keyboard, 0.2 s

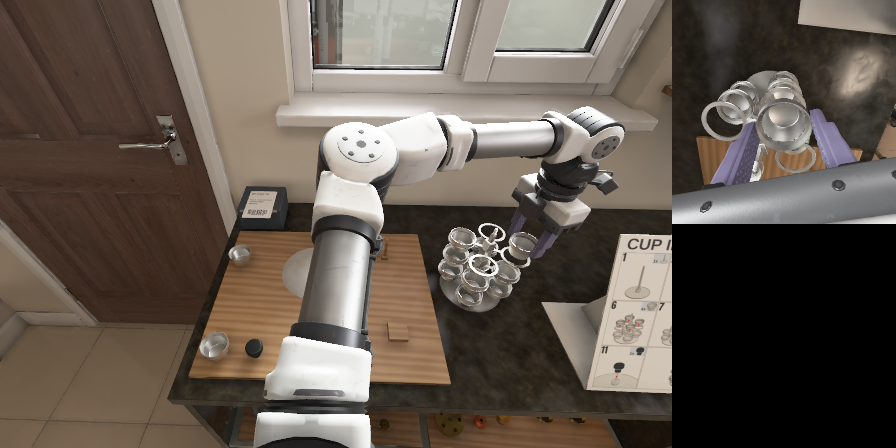R 370 449 435, 0 100 1, 29 1 -96, 53. Base. Head -15 43. Camera 640, 0 68 73, 100 0 0

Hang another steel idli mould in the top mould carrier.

> a1 f9 w1 x8
